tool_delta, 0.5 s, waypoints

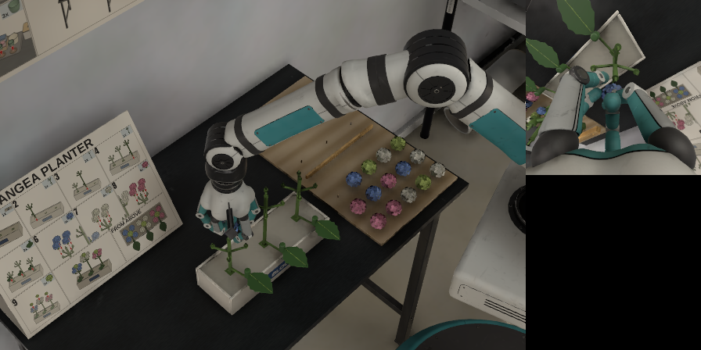R -72 1382 1038, 0 100 0, -67 0 74, 33, tips 0 -24 147, -13 4 122, 16 22 146, 12 -18 97, -26 -9 147. Base. Camera 1545, 0 76 65, 100 0 0

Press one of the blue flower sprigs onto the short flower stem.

R500500496501500501498t500500500i501500503m499499500r500501504l503501499 B500500500
